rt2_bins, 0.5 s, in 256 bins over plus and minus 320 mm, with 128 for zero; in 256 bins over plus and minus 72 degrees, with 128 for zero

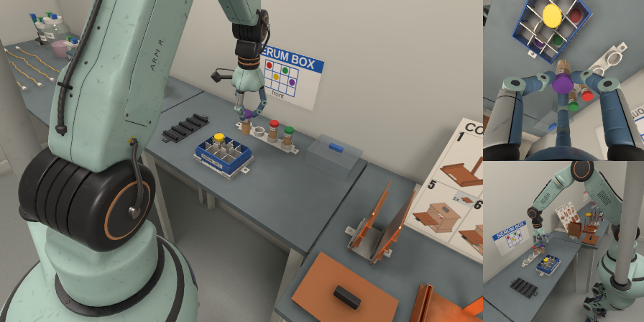R 454 216 161, 0 0 -100, 94 34 0, 26, tips 0 -21 146, 17 10 146, -19 11 146. Base. Camera -40 -302 601, 51 55 -67, 75 -66 3

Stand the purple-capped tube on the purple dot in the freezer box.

0 104 118 122 129 128 128 234 128 128 128 128 128 128 128 128 128 128 128 128
